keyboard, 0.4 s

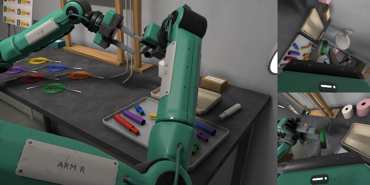R 25 254 781, -42 54 73, 86 50 12, 18. L -14 246 827, 86 46 -22, 48 -87 7, 34. Camera 435, 0 45 89, 100 1 0

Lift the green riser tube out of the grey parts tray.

R> x18 L> d13 f5 s4 k1
